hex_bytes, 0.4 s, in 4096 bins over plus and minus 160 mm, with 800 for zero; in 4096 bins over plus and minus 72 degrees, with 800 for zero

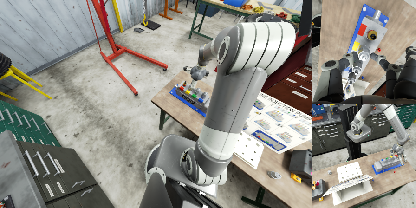R 285 639 529, 0 100 0, 35 0 94, 36, tips 0 -30 175, 30 117 163, 0 28 178, -30 118 163. Base. Camera 820, 0 87 49, 100 0 0

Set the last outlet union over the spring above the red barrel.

7DC7E5759800800800BD88007D38018008347E48008248018008257D8800800800
